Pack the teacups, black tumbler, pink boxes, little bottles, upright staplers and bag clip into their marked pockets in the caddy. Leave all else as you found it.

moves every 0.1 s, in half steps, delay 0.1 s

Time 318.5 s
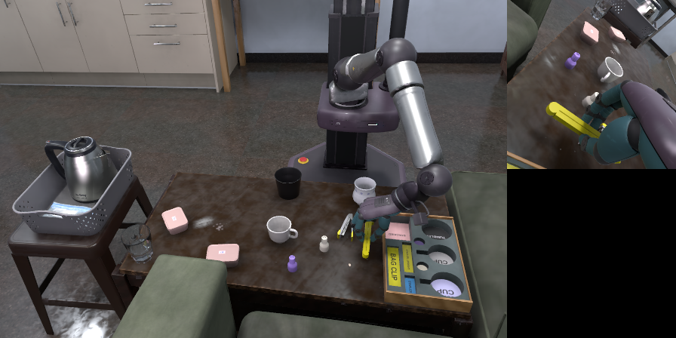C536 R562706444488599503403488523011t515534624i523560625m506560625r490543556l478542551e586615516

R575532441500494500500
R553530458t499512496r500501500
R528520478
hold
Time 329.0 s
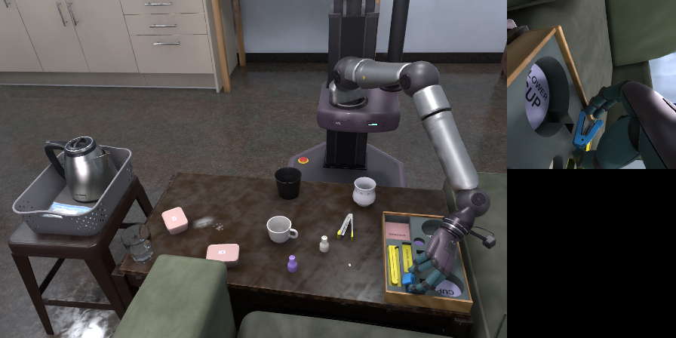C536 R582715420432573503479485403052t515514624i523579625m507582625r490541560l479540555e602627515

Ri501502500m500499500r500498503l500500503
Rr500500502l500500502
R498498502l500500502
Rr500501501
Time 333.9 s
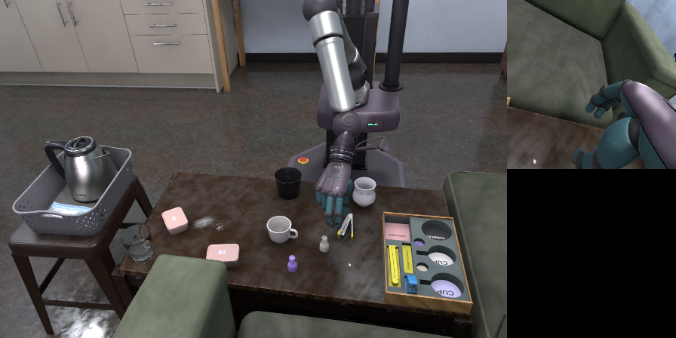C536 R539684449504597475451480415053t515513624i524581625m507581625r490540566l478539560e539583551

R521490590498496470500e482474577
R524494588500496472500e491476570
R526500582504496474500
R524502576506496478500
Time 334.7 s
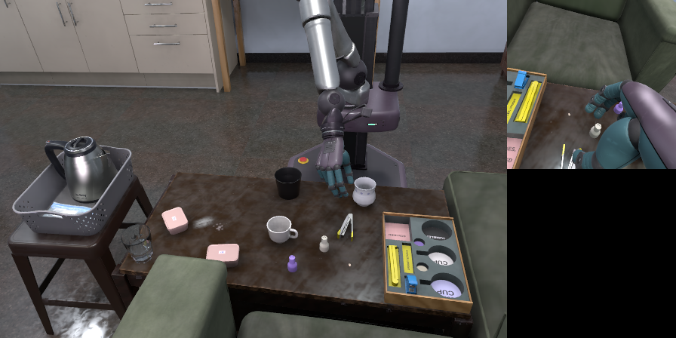C536 R549683477533592478452497412053t515513624i524581625m507581625r490540566l478539560e535575575

R506502523
hold
R502500504500500498500
hold
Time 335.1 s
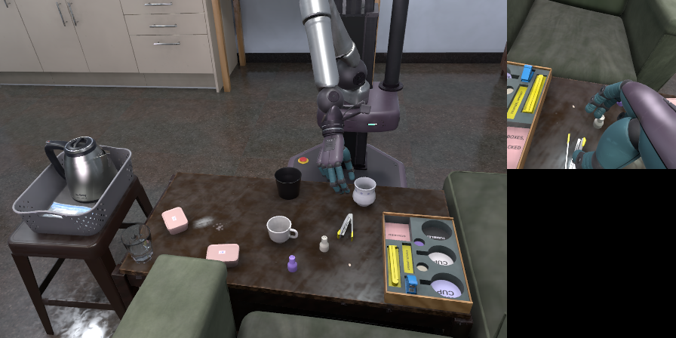C536 R550684480535592480452499412053t515513624i524581625m507581625r490540566l478539560e536575577

hold
hold
R500494502
Rt500494500i500506500m500506500
R500520502t500482500i500518500m500518500e471516492
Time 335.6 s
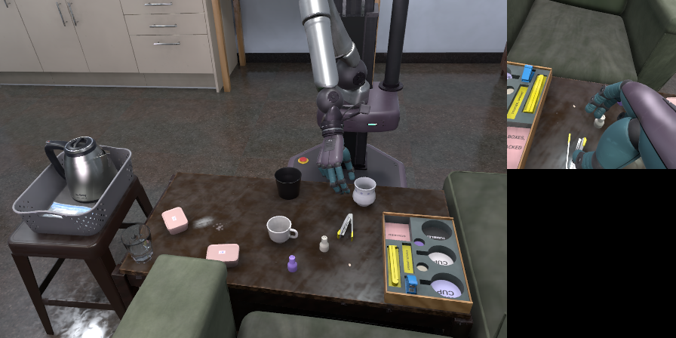C536 R550684480535591480452499412053t515513624i524581625m507581625r490540566l478539560e536574577

R500552502t500477499i500521500m500525500e417548478
R500584500t500481498e372584466
R500598500e362608462
R500604500i500504499e373620459
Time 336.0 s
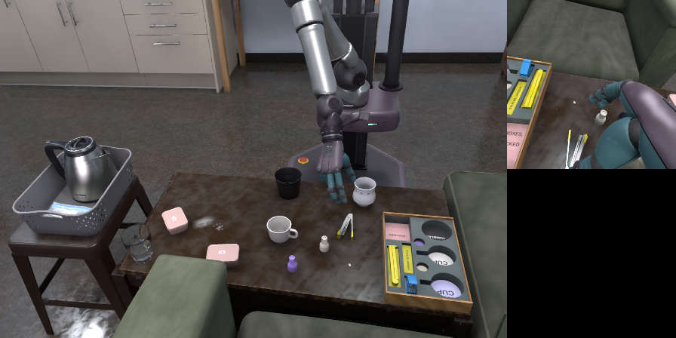C536 R550691480535591480452499412096t515491624i524602625m507604625r490540566l478539560e525581574

R500602502e397618460
R502582502e424600468
R502562502
R500534502500500502500
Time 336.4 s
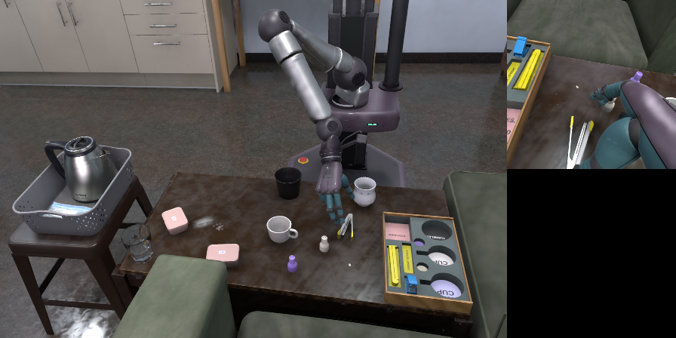C536 R550710480536591480452499412096t515488623i524605624m507607625r490540566l478539560e503604566

hold
R500502500
hold
hold
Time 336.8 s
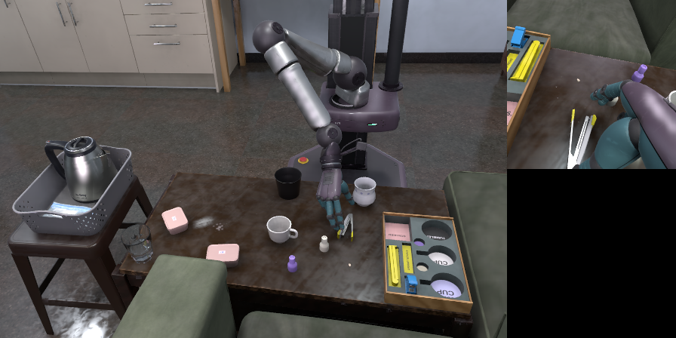C536 R550713480535591480452499412096t515488623i524606624m507607625r490540566l478539560e502606565

hold
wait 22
R500524502
R502550502498498500500
R502562502
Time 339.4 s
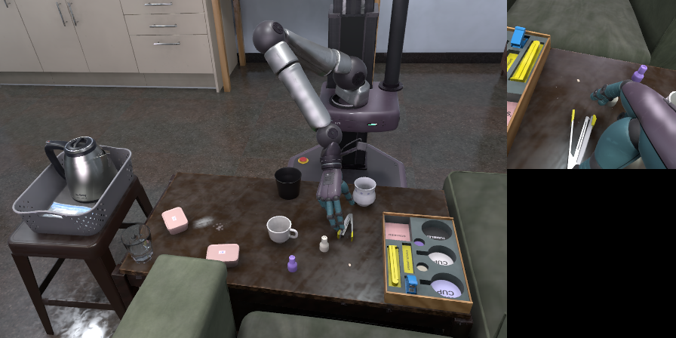C536 R550715480535592480452499412096t515488623i524606624m507607625r490540566l478539560e500610564

R502554500t500508501i500493501m500495500
R500534502500500500500i500492501
R500518500m500495500
Rt500505501i500499500m500498500
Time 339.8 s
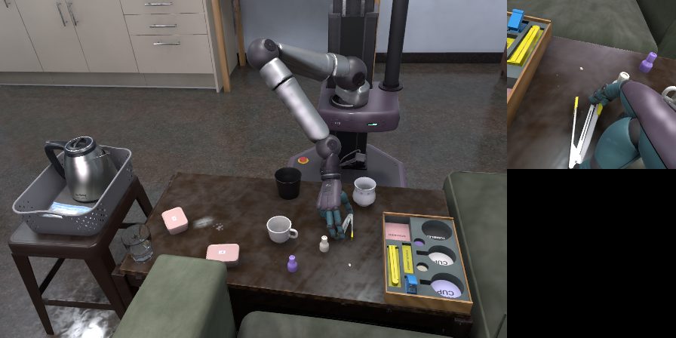C536 R550724480535591480453499412094t515492623i524599625m507604625r490540566l478539560e497618562

Rt500509502i499498501m499495501r500500498l501500499
Rt500513502i499496501m499494501r500500497l501500497
Rt499511502i500497501m499495501
Rt499514502i500495501m499492501r500500497l501500497
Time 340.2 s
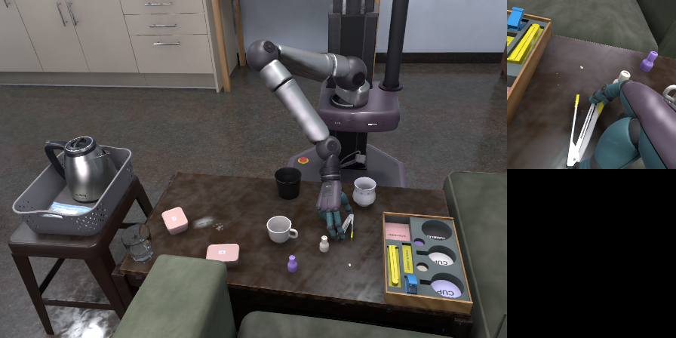C536 R550724480535591480453498412092t516494624i523598626m507604625r490540564l479539558e496619562

R500498502m499491501r500500497
R502478500502500502500t499515502i500494501l500500498e512474503
R504454498504500506500t499515502m499490501r500500497l500500498
R508436495505498516500l500500498
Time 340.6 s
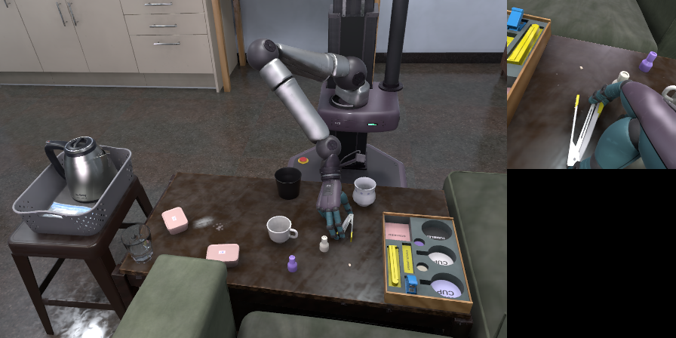C536 R550721480534592480453499412091t515495624i524598626m506604625r490540561l479540555e498615562

R515432491508498529500i500494501r500501497l500501498
R523440484511498537500
R528444476513498541500
R532450470513498541500t500516502r500501498l500501498e626422447
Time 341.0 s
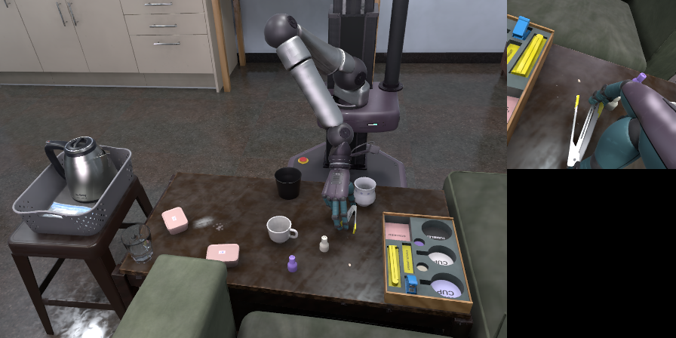C536 R552712478519597485455495411091t515495624i524598626m506603625r490541558l478541553e512600557

R537456467513498543500
R541464465513498543500
R543470463513498543500r500502499
R545476461511498541500
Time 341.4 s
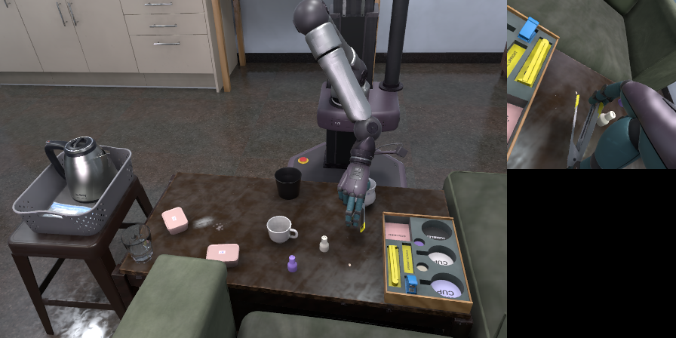C536 R557705472493600493457491410091t515495624i524598626m506603625r490541556l478541551e532589548

R545482459513498541500
R547488457513498541500
R545492457513498543500
R547496457511498543500
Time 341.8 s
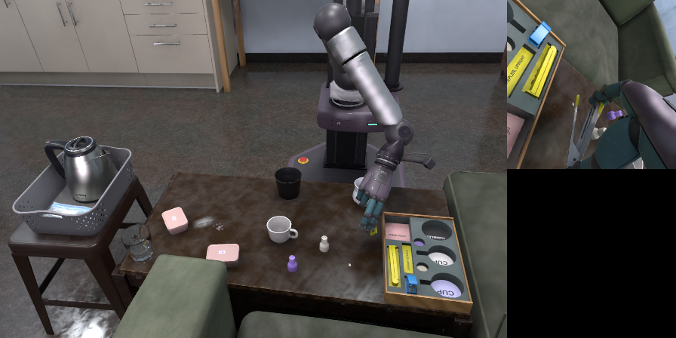C536 R564702465468595500461488409091t515495624i524598626m506603625r490543556l478541551e545590537

R545498457511498541500
R547502457513496541500
R545506457513498541500
R545508457513496543500
